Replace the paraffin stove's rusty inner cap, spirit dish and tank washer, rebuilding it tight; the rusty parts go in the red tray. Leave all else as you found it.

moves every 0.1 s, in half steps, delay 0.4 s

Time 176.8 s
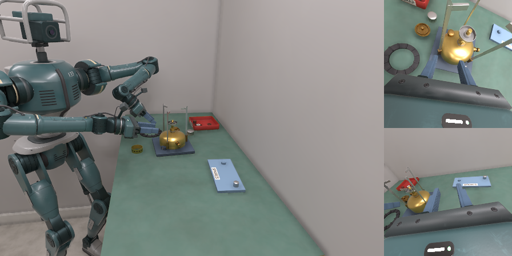C523 R465596481591519538538501408040e358570415 L453616545564575517531495405048e441555604

L546510594485488548497
L557508595489490539500
L569510596494492529500
L578510592498496516500
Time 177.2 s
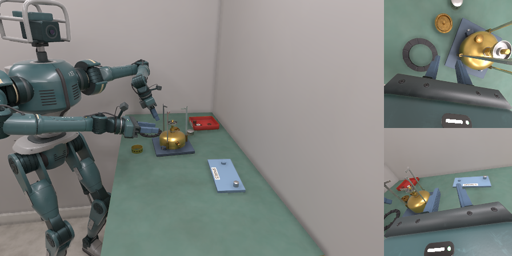C523 R465596482591519538538500408040e358570415 L456619564532594508541494409036e422564633

L588512587
L599512576500500500500
L609514564
L613518548e564474441
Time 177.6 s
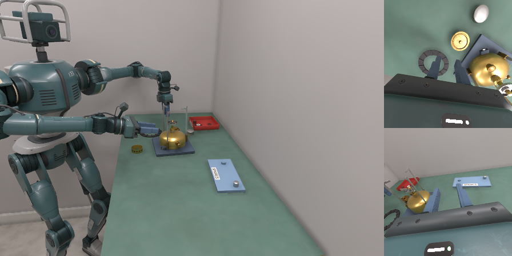C523 R465596482591519538538501408040e358570415 L468621585503600500549499413033e414568639

L612524538e572474427
L602534529
L587554524
L564564516
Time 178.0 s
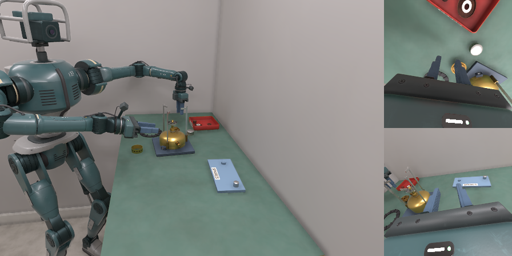C523 R465596482591519538538500408040e358570415 L487623601500600498550499413033e420566634

L537562508
L515546500
L504522499
hold
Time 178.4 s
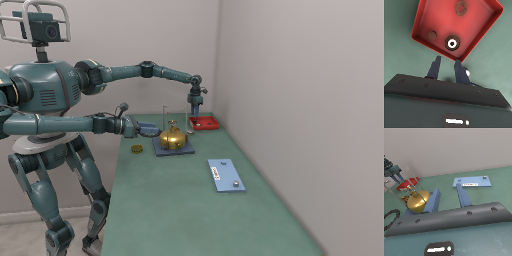C523 R465596482591519538538501408040e358570415 L508631609500600499550499413033e435564618

L501500498
hold
L500504500
L501512502
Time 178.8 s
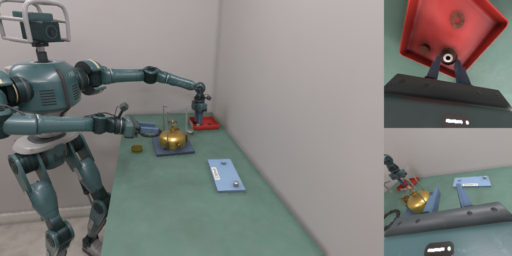C523 R465596482591519538538500408040e358570415 L513640610500600500549499413033e440569610

L502518501
L500520500
L500514500
hold
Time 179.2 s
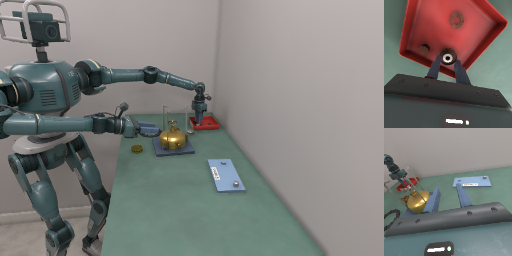C523 R465596482591519538538500408040e358570415 L513640610501600500549500413033e440569610

L501502498500500500467
hold
L500500500
hold
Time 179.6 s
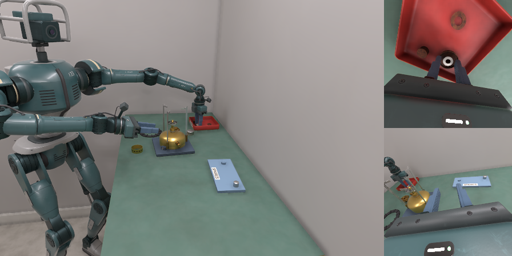C523 R465596482591519538538501408040e358570415 L513644610501600500549500413033e440571609

hold
hold
hold
hold
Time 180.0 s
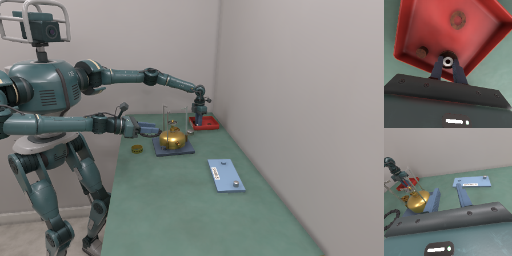C523 R465596482591519538538501408040e358570415 L514644610501600500549500413023e440571608

L497486495
L491470487
L480450469500498500500
L466434449
L456422434499496502500
L449416423499492502500
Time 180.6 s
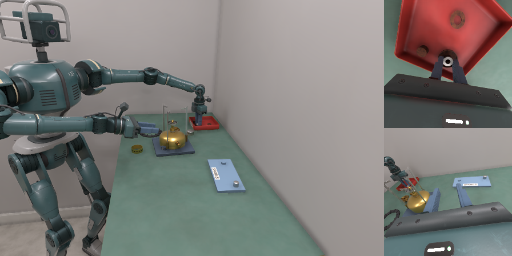C523 R465596482591519538538501408040e358570415 L513642610501600500549500413023e440570609

L446416418499490502500
L448418419500488500500e486472515
L448418417499488502500
L445420414499488502500
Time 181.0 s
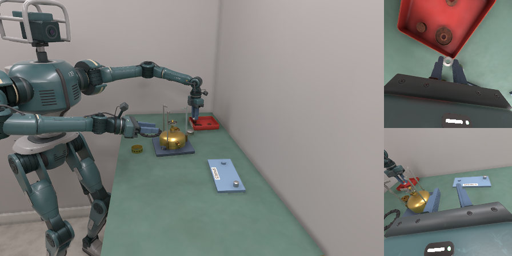C523 R465596482591519538538500408040e358570415 L506628598501600500552500414023e435563618

L446424410499488502500
L447428406499486502500
L451438401499488502500
L452450397499488502500e522462452
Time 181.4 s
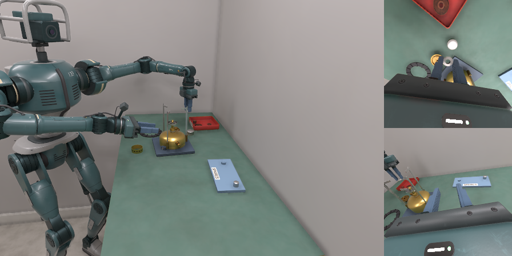C523 R465596482591519538538501408040e358570415 L495611581501600500559499419023e431558622

L460476397499490502500e520466450
L469504404500492500500
L478542423
L484566446500496500500
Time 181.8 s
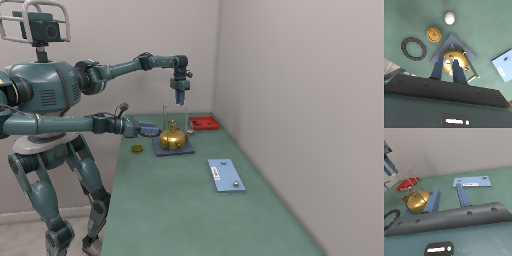C523 R465596482591519538538501408040e358570415 L484596560501600500566499425023e434552617

L493568473
L497556489
L501532498
L500512500
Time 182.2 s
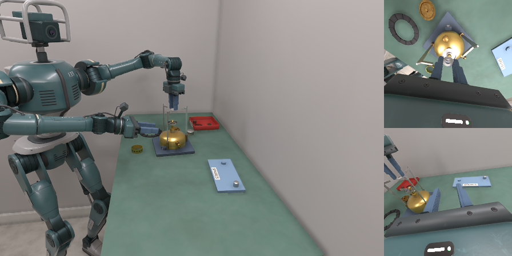C523 R465596482591519538538501408040e358570415 L478600542501600500570500428023e438547607

hold
hold
hold
L499502502
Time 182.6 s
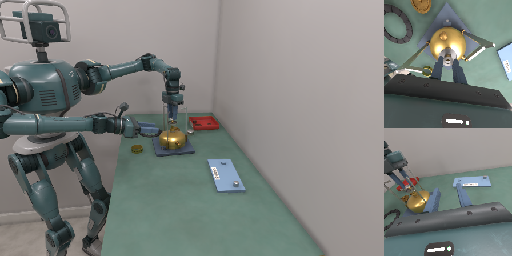C523 R465596482591519538538501408040e358570415 L477609540501600500570500429023e440551605

L500504500
L500508500
L500510500
L500512500
L500516500
L500520500499500502500
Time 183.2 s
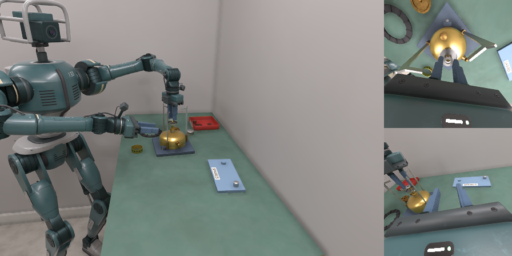C523 R465596482591519538538501408040e358570415 L477610540501600500570500429023e440551605

L502500501500500500500
L500498500500500500500
hold
hold
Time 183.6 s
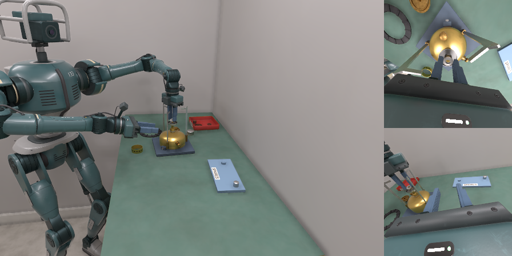C523 R465596482591519538538500408040e358570415 L477611539501600500570499429023e440552605

hold
hold
hold
L502498501499500502500
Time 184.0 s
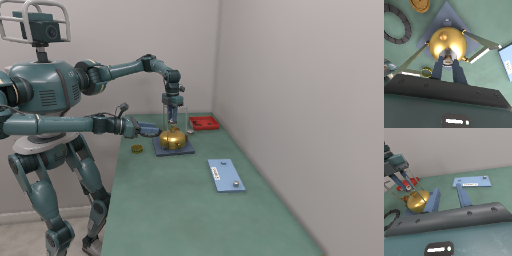C523 R465596482591519538538501408040e358570415 L477611539501600500570499429023e440552605

L501496502
hold
L503498503
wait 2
L501498502
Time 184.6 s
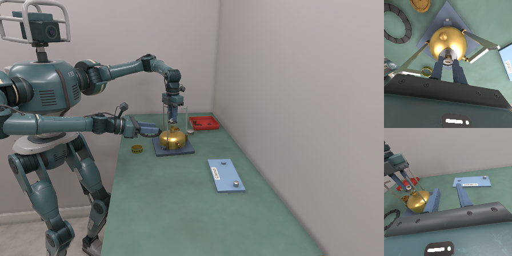C523 R465596482591519538538501408040e358570415 L477611540500600500570500429023e440552605

L500494500
L500486500
L501482502
L507486506
L510494509
L510502509
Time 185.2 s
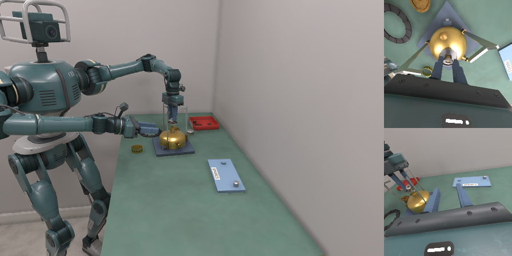C523 R465596482591519538538501408040e358570415 L477610539500600499570500429023e440552605

L508506508
L505508505
L501510502
L500510500
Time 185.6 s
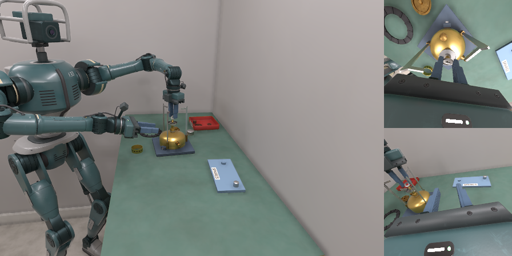C523 R465596482591519538538501408040e358570415 L479608541500600500570500429023e440551605

L498510499
hold
L499512498
hold
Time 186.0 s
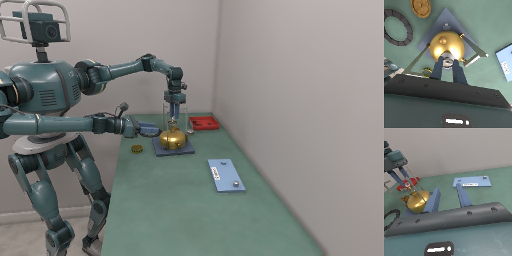C523 R465596482591519538538501408040e358570415 L480609542500600500570500429023e440552605

hold
hold
L501506498
L500508500
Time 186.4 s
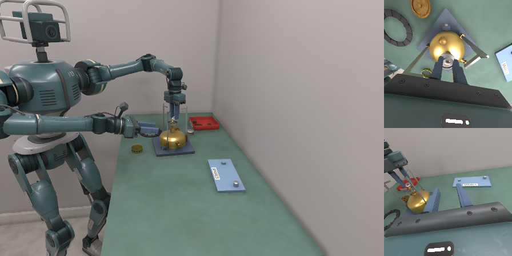C523 R465596482591519538538500408040e358570415 L480609542500600500571499429023e440552606

L500508500
hold
hold
hold
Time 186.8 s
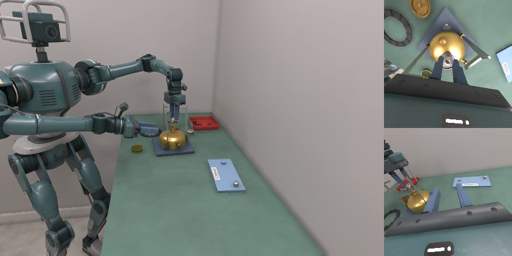C523 R465596482591519538538500408040e358570415 L480610542500600500570500429023e440552605

L500500500
L499494498
L495490495
L491492489
L491498489
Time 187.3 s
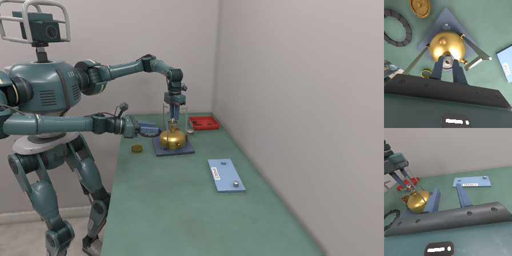C523 R465596482591519538538500408040e358570415 L480611542500600500570500429023e440552606

L492500492
hold
hold
L500502500
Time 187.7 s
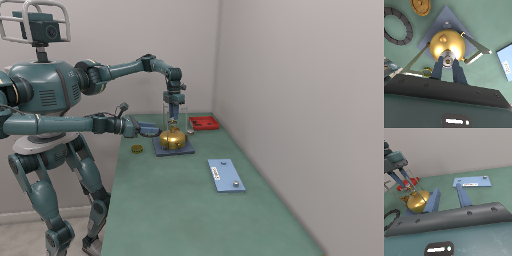C523 R465596482591519538538501408040e358570415 L478609541500600500570500429023e440552605

hold
hold
hold
hold
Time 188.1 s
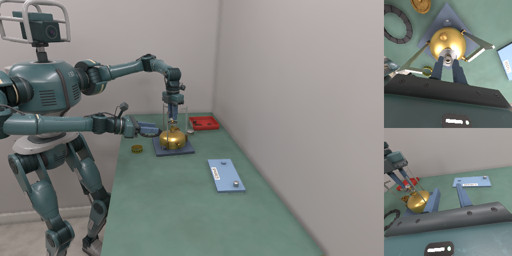C523 R465596482591519538538500408040e358570415 L478609540500600500570500429023e440552605

L500502500
L500506500
L500510500
L500512500
L500512500
L500512500
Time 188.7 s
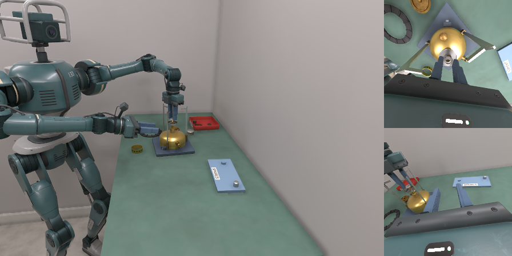C523 R465596482591519538538501408040e358570415 L478610540500600500570500429023e440552605

L500512500
L500508500
hold
hold
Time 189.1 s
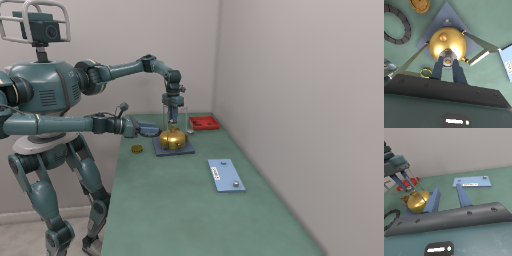C523 R465596482591519538538501408040e358570415 L478612540500600500570500429023e440553605

L500502500500500500510
hold
hold
hold
L498494499
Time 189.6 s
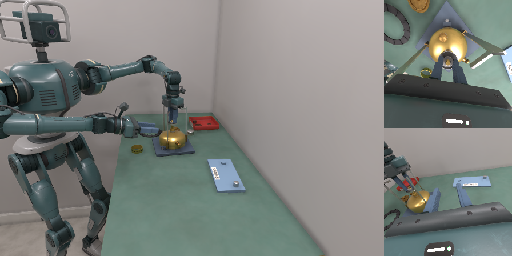C523 R465596482591519538538500408040e358570415 L478614540500600500570500429023e440553605

L500478500
L499458502500498500500
L499436504500494500500
L500422506500490500497e491470502
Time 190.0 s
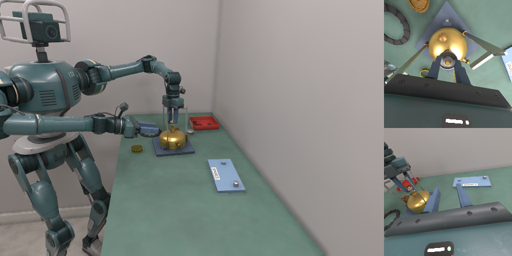C523 R465596482591519538538501408040e358570415 L478614540500600500570500429033e440553605

L502412515500482500500e488466505
L501418527500476500500
L501448540500476500500
L502488551500476500493
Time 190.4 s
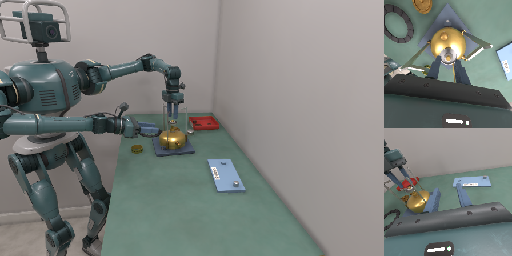C523 R465596482591519538538501408040e358570415 L477606540500600500572500430033e440551605

L502532561500470500500
L501564569500462500495
L503586571500456500500
L504596568500454500497
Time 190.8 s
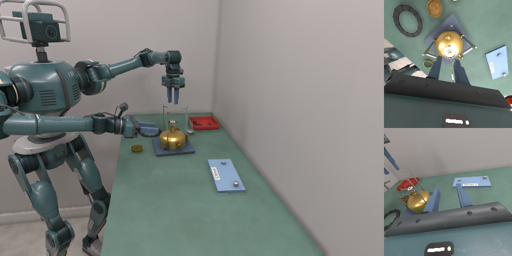C523 R465596482591519538538501408040e358570415 L478590545500600499581499442030e437546608

L503602565500456500500
L501602565500460500500
L501600563500468500500
L501592556502478501500
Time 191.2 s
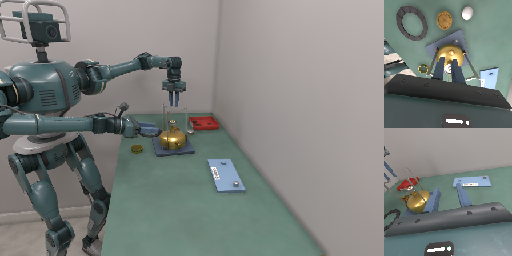C523 R465596482591519538538501408040e358570415 L478601559501600499594499465018e432553619

L501572540500488500500
L502550523500494500500
L501526511
hold
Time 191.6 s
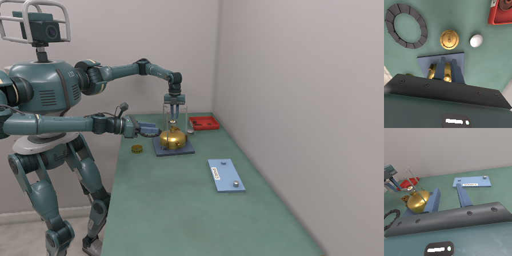C523 R465596482591519538538501408040e358570415 L478623573501600499600499494015e427562628

L500498500
hold
hold
L500502500
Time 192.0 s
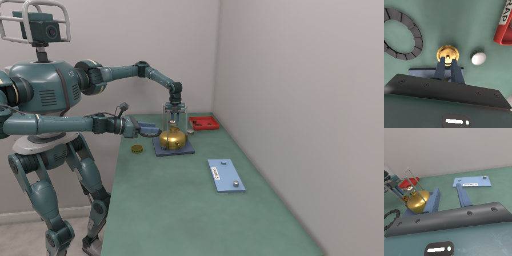C523 R465596482591519538538500408040e358570415 L478634579500600500600500500015e425565630

L500512500e504496495
L500524500e504492495
L500526500e505498495
L500520500
L500512500
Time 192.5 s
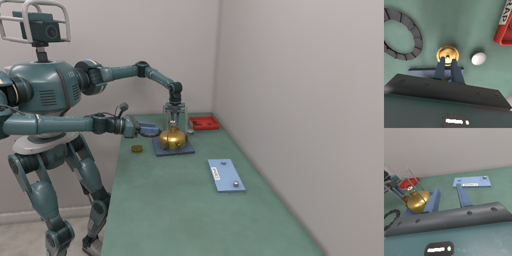C523 R465596482591519538538501408040e358570415 L478635579500600500600500500015e425565630

L500504500500500500485
hold
hold
hold
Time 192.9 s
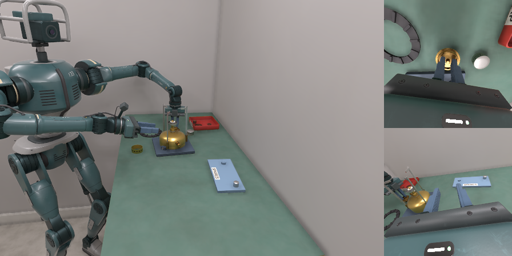C523 R465596482591519538538500408040e358570415 L478639579500600500600500500015e426564629

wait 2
L501486498
L499468496
L499444487
L499426475
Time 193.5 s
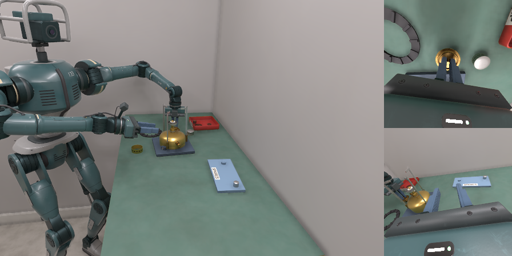C523 R465596482591519538538501408040e358570415 L478640579500600500600500500008e426565629

L499410452500496500500
L500406434500490500500
L498408418500482500500
L498416412500478500500e537454444
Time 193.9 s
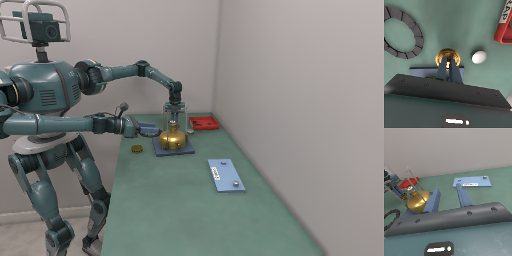C523 R465596482591519538538500408040e358570415 L478631578500600500600500500008e425564630

L497422408500482500500e534448437
L497430406500488500500
L497448414
L497472431
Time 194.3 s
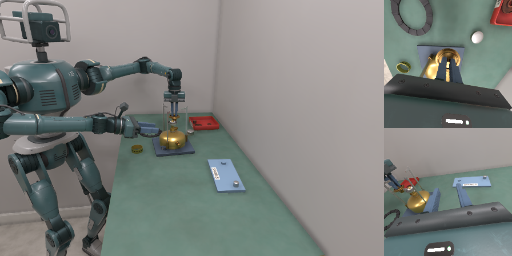C523 R465596482591519538538500408040e358570415 L478612563500600500600500509008e430558623

L499500458
L500518479
L500518494
hold
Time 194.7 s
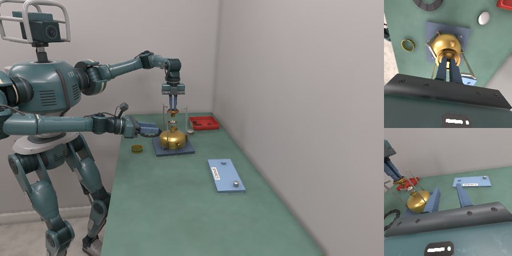C523 R465596482591519538538501408040e358570415 L478599544501600500599499516008e437548609

L500500500
hold
hold
L500502500
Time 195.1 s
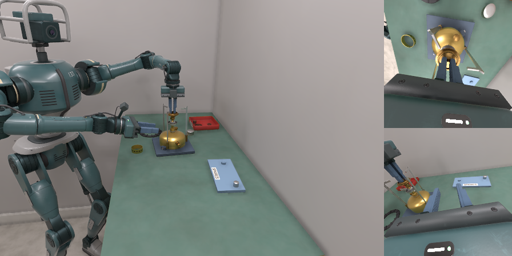C523 R465596482591519538538501408040e358570415 L477601540501600500599499516008e439548605

L500504500
L500508500
L500512500
L500512500
L500508500
hold
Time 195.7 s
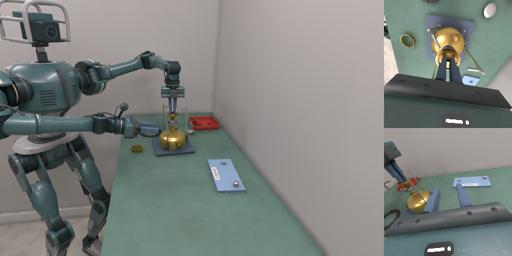C523 R465596482591519538538501408040e358570415 L477602540501600500599499516008e439548605

L500504500
hold
hold
L500504500500548500500
L500504500500598500500
